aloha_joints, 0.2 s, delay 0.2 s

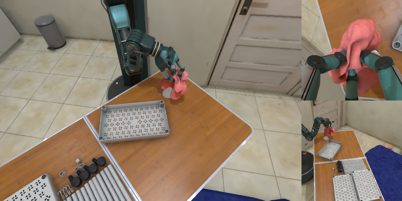R joints -29 32 127 54 -100 162, 384 332 863, 2 47 -88, -4 -88 -47, 4, tips 0 -11 153, 8 4 153, -10 6 153. Torso joints 439. Camera 904 305 1394, -58 -11 -81, -14 99 -3
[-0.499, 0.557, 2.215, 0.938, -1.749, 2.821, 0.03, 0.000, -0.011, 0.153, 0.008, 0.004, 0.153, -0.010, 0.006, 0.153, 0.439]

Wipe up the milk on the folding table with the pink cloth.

[-0.548, 0.550, 2.202, 0.940, -1.732, 2.806, 0.00, 0.000, 0.002, 0.147, -0.009, -0.005, 0.143, 0.005, -0.003, 0.143, 0.439]
